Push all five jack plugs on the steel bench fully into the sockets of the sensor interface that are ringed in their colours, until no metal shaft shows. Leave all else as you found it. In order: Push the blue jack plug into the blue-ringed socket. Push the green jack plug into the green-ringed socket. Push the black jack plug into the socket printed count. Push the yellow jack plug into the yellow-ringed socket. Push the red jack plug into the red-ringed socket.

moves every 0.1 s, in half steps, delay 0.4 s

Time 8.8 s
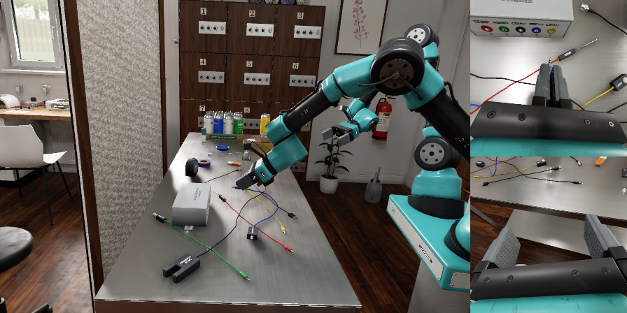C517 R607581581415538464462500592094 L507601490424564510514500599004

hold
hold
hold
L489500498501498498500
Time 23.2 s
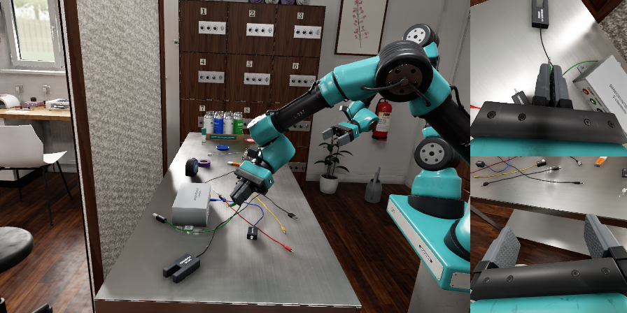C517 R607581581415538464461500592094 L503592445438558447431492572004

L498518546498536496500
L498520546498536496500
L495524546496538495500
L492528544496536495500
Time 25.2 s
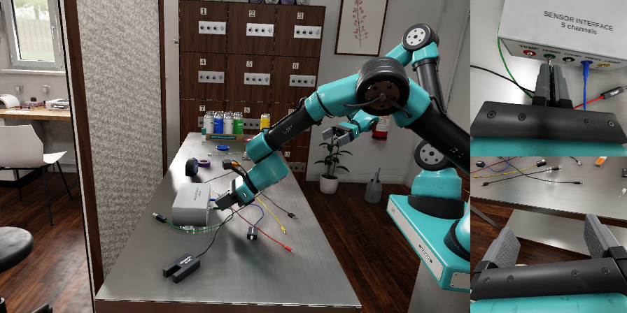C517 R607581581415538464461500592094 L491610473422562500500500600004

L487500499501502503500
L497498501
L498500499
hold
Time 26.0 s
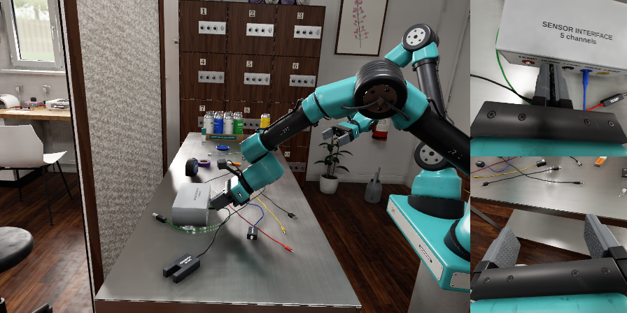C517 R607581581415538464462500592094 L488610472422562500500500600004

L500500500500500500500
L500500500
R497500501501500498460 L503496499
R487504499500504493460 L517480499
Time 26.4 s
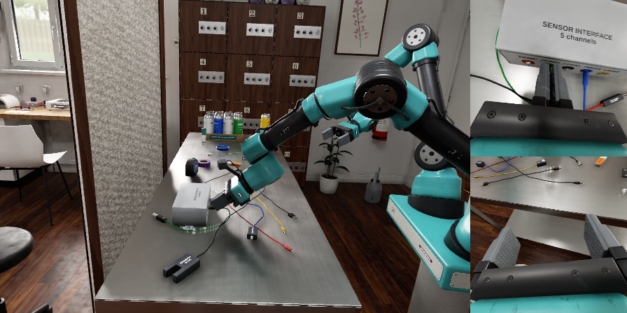C517 R607581581415538464461500592094 L488610473422562500500500600008

R472508497499508483460 L535460493500500500523
R458512496498514476461 L550442476500498500500
R451514496498518473500 L558438455
R450516498496522472500 L557442437499496497500
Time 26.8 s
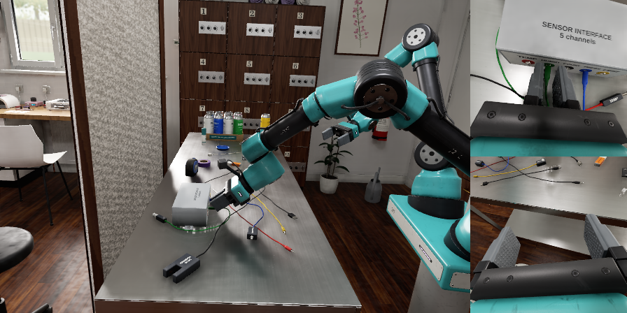C517 R606581581415539465462500592090 L488609472422562500500500600017

R448514497498524473500 L553450424499494497500
R450514498499526474500 L550456418501492498500
R450514498500528477500 L548456417500492500500
R453512497501530479500 L548454417500492500500
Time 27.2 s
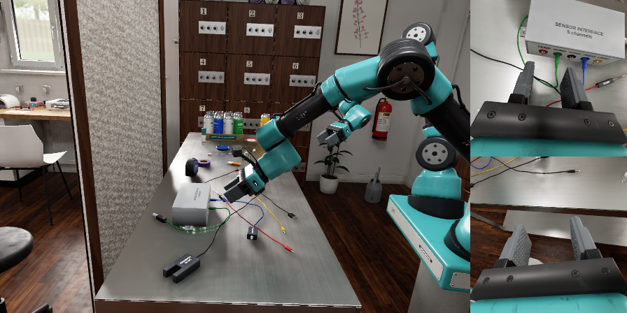C517 R597584581420554473473508596054 L499597465422562499499500600040

R453512497501532479500 L549454415500492500500
R454510498501532482500 L549454415499492502500
R454512498501532482500 L548454417501490503500
R455510501504532486500 L549456420501488503500
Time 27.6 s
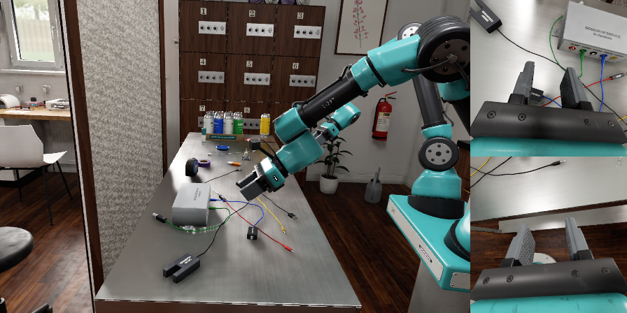C517 R586587581428568488495512599046 L510587448422562495494500600040

R456510499505534489500 L543460425500490504500
R458508500505534491500 L535466439500492504500
R458510500505534491500 L526476457501494503500
R459508498507536492500 L515488476
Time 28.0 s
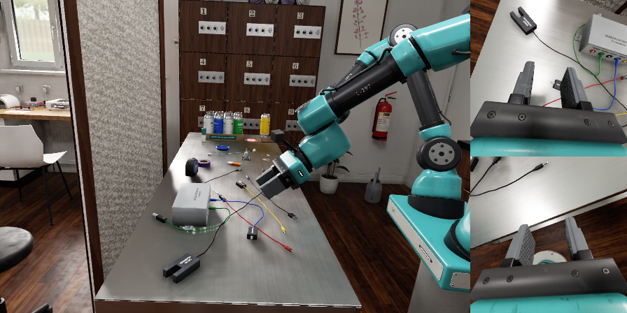C517 R576590580438578505521511597046 L520577429422561490487499599040

R462508498507536492500 L504496493500498500500
R462508498508536495500 L498500499
R462510500508534498500
R463508499508534498500
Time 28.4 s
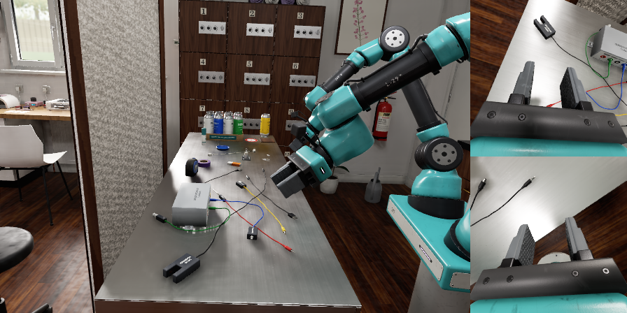C517 R566593581447582523546505589046 L527570417420559486482498598040

R465508500510536499500
R466508498511534502500
R466506498511534502500
R468506499510534503500
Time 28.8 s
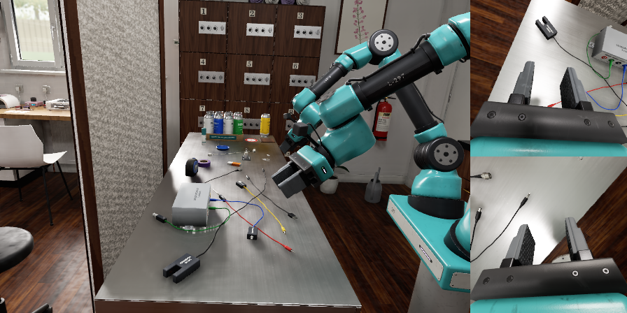C517 R558594581458582540568498574046 L527570417421559485481499598040

R468508499511534505500
R471508498511534505500
R471510498513534506500
R471510498512534507500
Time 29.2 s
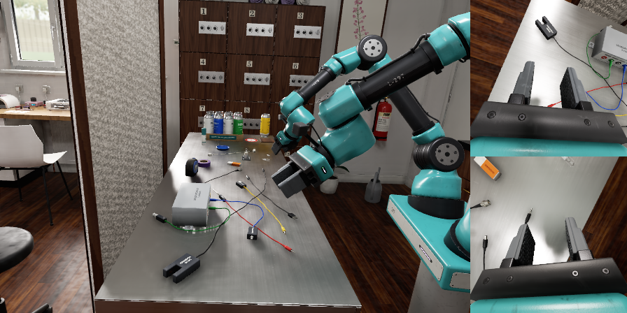C517 R550596581471578556585494553046 L527570417421559485481499598040

R472514497512532507500
R472518499513532510500
R475524499513530510500
R481528500510522506500
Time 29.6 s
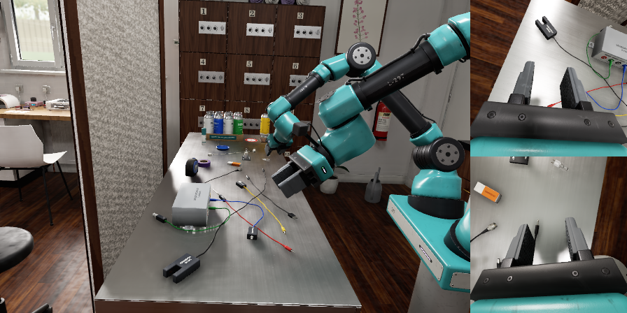C517 R544598581484571568596494528046 L527570417421559485481499598040

R487530499507514504500
R494518499503508502500
R498506499
hold
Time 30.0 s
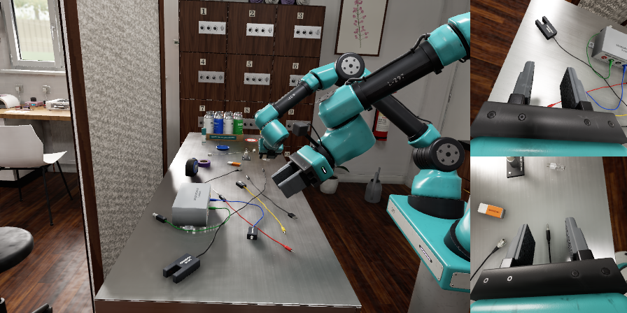C517 R538602581497564577600499505046 L527570417421559485481499598040

hold
R499520502500498500471
R497540501500496500500
R497544501
R497536501500498500500
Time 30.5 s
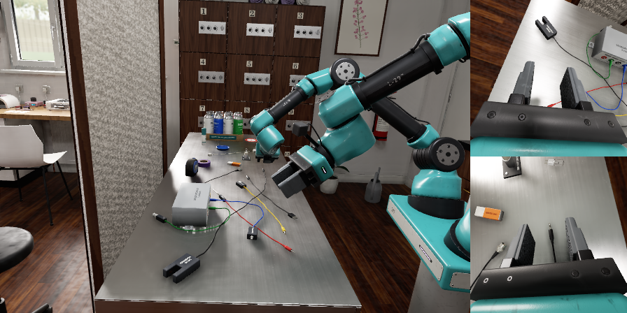C517 R537605580500562578600500500046 L527570417421559485481499598040

R498530499
R499526497
R500514500
hold
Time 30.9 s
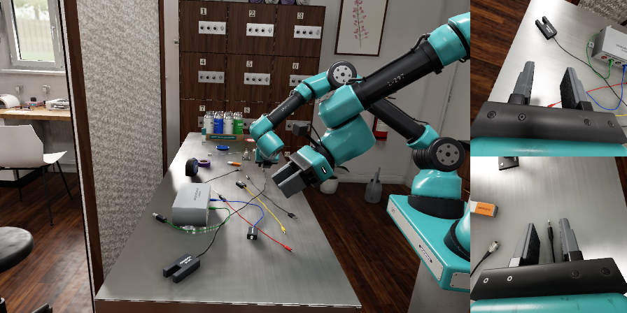C517 R536612581499562578600500502027 L527570417421559485481499598040

R499502502500500500483
hold
hold
hold
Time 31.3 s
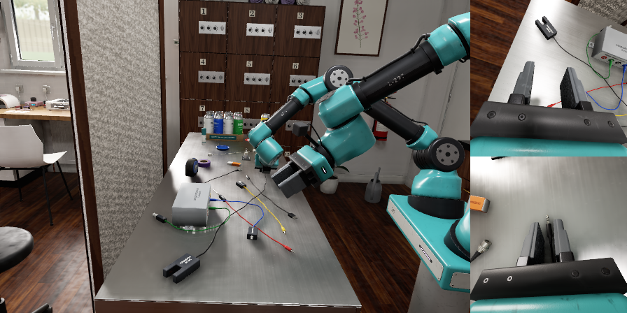C517 R536617580498562578600500502017 L527570417421559485481499598040

hold
hold
hold
hold
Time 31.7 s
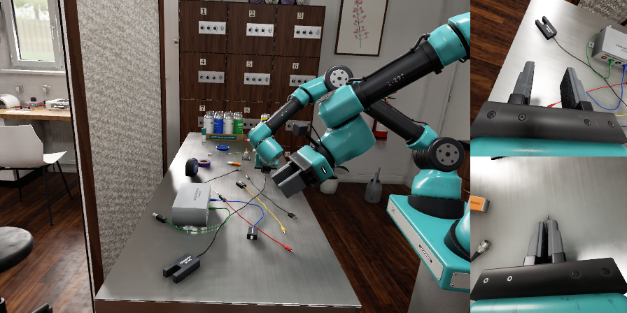C517 R536617581499562578600500502004 L527570417421559485481499598040

R501476494499498502500
R498448485499496502500
R492428467499488502500
R486428450497478501500
R480438436496470502500
R476454432497466505500
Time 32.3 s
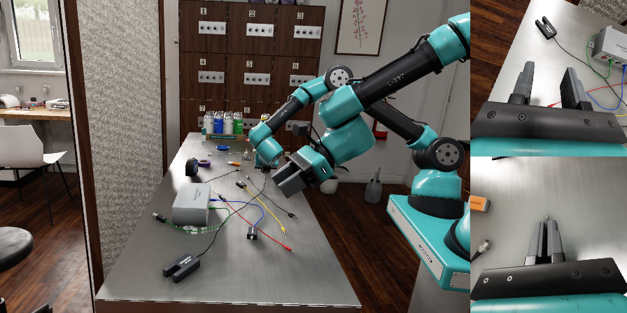C517 R536615580498563578600500503004 L527570417421559485481499598040

R474466431497466505500
R474468431497464505500
R474472428498464503500
R475476426498464503500
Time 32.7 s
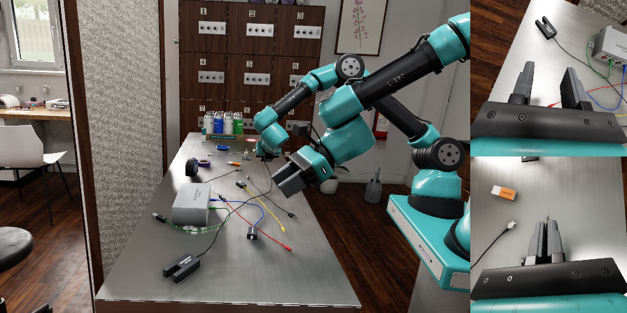C517 R533600570485564575598502518004 L527570417421559485481499598040

R476480424499464502500
R476482424499464502500
R472488422499464502500
R473490421499462502500
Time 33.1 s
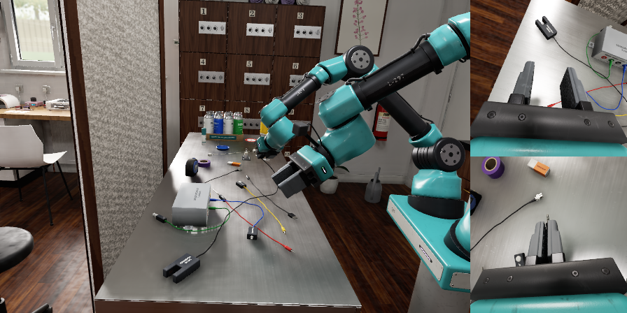C517 R527593555464564567590506543004 L527570417421559485481499598040

R474496419499462502500
R474500419502464501500
R474506419502464501500
R476508415502464501500
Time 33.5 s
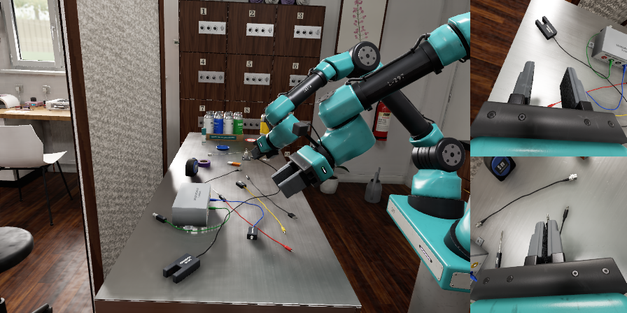C517 R521590538446564555575507566004 L527570417421559485481499598040

R475514414503464499500
R476520413504464500500
R476526413504464500500
R474534412504462500500
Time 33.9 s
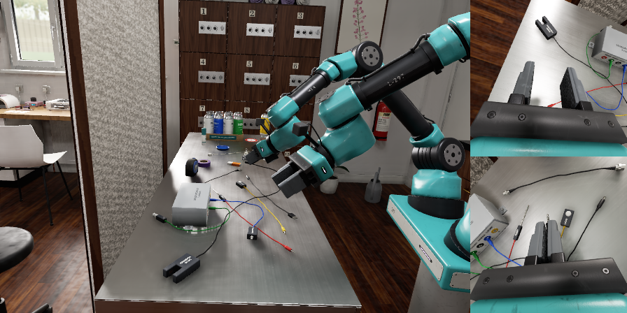C517 R515590520433564538554507584004 L527570417421559485481499598040

R470540414504464500500
R468546417504468500500
R462548432503474499500
R456548452502480501500
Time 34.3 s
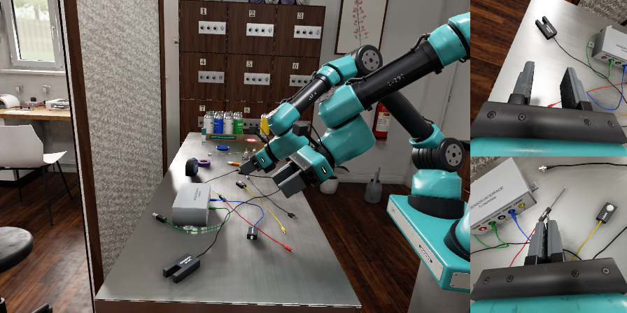C517 R509594501425563521529504596004 L527570417421559485481499598040

R457542474502488501500
R464532490
R478516498
hold
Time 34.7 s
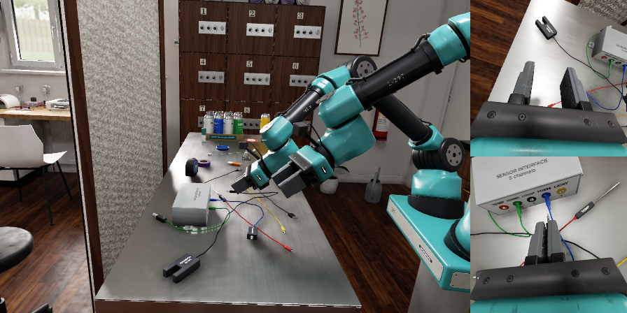C517 R502603484422563504506500600004 L527570417421559485481499598040

hold
hold
hold
hold
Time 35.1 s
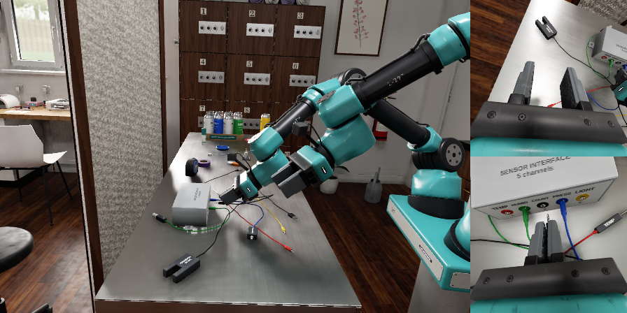C517 R495610480422563500500500600004 L527570417421559485481499598040

R493502496500496500500
R488504493500494500500
R487504494
R486502496
R487500499
